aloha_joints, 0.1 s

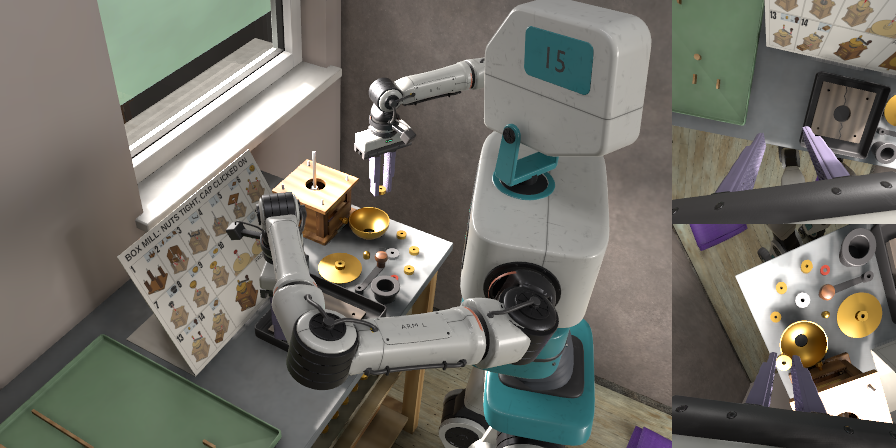R joints 88 82 -91 116 -91 87 -97, 372 -389 125, 0 0 -100, 74 67 0, 23. L joints 104 35 -98 102 -79 88 68, 450 139 198, 0 0 -100, 5 -100 0, 61. Torso joints 377. Base. Camera 140 1009 1215, 18 -74 -65, -97 -24 0
[1.813, 0.616, -1.705, 1.775, -1.375, 1.537, 1.195, 0.47, 1.539, 1.424, -1.596, 2.032, -1.596, 1.523, -1.695, 0.18, 0.377, 0.000, 0.000, 0.000]

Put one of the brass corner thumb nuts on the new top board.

[1.812, 0.617, -1.704, 1.774, -1.374, 1.538, 1.195, 0.48, 1.573, 1.324, -1.549, 1.852, -1.561, 1.593, -2.167, 0.00, 0.377, 0.000, 0.000, 0.000]
